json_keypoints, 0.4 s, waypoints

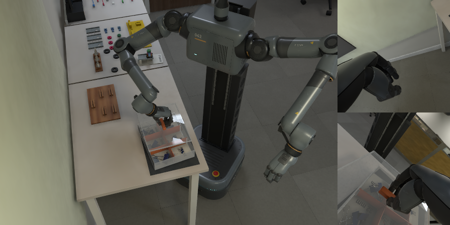R 388 -114 107, 0 0 -100, -82 58 0, 11, tips 17 32 123, 25 59 125, 6 58 124, -13 56 121. L 463 470 201, -1 -1 -100, -96 28 1, 15, tips 17 -31 123, 25 -63 125, 6 -63 125, -13 -41 67. Base. Camera 1275 521 1383, -56 -37 -74, -53 85 -3
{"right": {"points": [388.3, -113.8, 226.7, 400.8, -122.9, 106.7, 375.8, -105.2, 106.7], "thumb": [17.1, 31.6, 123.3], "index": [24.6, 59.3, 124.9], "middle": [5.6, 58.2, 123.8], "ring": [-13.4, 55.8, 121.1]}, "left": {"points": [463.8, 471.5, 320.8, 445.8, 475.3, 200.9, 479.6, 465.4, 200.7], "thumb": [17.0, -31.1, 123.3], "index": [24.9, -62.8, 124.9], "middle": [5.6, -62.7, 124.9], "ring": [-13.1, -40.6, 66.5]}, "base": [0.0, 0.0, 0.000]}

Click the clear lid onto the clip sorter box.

{"right": {"points": [422.9, -75.3, 227.0, 432.0, -81.0, 107.1, 415.3, -70.0, 106.9], "thumb": [20.0, 59.5, 111.8], "index": [23.6, 43.2, 118.6], "middle": [5.6, 53.4, 121.5], "ring": [-13.4, 50.6, 119.3]}, "left": {"points": [463.6, 471.8, 320.6, 445.6, 475.4, 200.7, 479.5, 465.5, 200.5], "thumb": [17.2, -31.1, 123.3], "index": [25.3, -63.2, 124.7], "middle": [5.6, -62.6, 124.9], "ring": [-13.3, -40.6, 66.6]}}
